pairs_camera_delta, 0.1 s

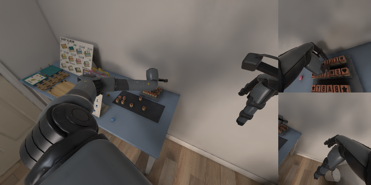R 294 37 298, 0 70 72, 65 -54 53, 96, tips 17 -13 122, 29 106 123, 6 107 125, -18 107 121. L 111 -47 854, 1 68 73, -12 73 -68, 7, tips 17 -30 123, 25 -63 124, 6 -45 63, -14 -42 57. Camera 621, 0 -70 -72

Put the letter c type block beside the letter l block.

R: position x=+0 y=+0 z=+0 | L: position x=+0 y=-3 z=-3 grip=+1 thumb thumb_x=+0 thumb_y=+1 thumb_z=+0 index index_x=+0 index_y=+0 index_z=+0 middle middle_x=+0 middle_y=+0 middle_z=+1 ring ring_x=+0 ring_y=+0 ring_z=+0
